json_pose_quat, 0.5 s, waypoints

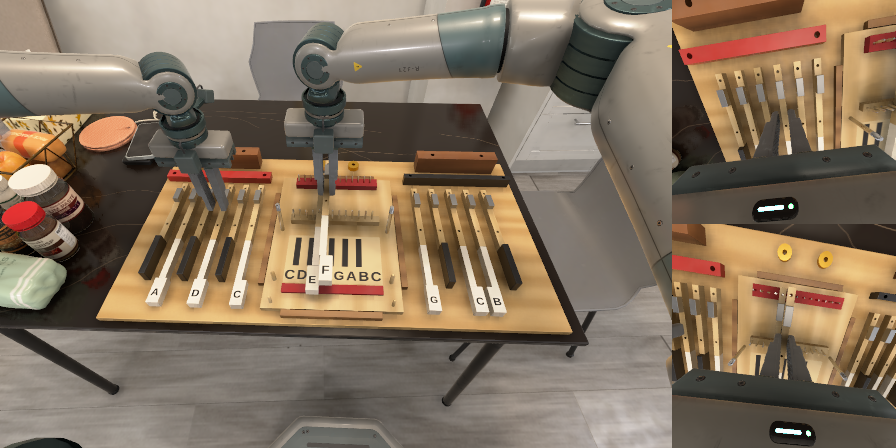R 599 40 98, 0 0 -100, 1 -100 0, 11. L 578 270 64, 0 0 -100, 1 -100 0, 16. Base. Head 2 51. Camera 132 4 564, 62 2 -78, 4 -100 0
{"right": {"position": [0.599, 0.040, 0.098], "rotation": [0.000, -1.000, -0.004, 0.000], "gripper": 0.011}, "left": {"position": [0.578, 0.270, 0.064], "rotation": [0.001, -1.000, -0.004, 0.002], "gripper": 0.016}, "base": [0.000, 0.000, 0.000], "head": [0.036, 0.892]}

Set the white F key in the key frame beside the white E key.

{"right": {"position": [0.599, 0.039, 0.091], "rotation": [0.004, -1.000, -0.004, 0.005], "gripper": 0.000}, "left": {"position": [0.578, 0.269, 0.046], "gripper": 0.023}}
